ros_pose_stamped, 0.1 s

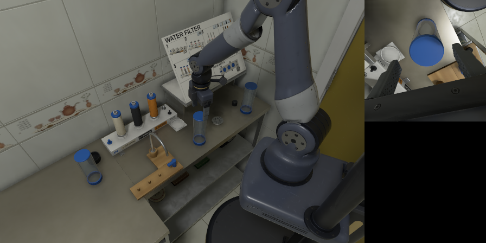R 420 -103 971, 1 0 -100, -78 62 -1, 82. Base. Camera 141 544 1614, 35 -62 -71, -89 -46 -3
pose: {position: {x: 0.4196, y: -0.1028, z: 0.9712}, orientation: {x: -0.436, y: 0.900, z: -0.003, w: 0.005}}
gripper: {position: 0.0820}
base: {forward: 0.0000, left: 0.0000, turn_left: 0.000}

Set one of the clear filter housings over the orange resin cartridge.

pose: {position: {x: 0.4193, y: -0.1024, z: 0.9674}, orientation: {x: -0.436, y: 0.900, z: -0.003, w: 0.004}}
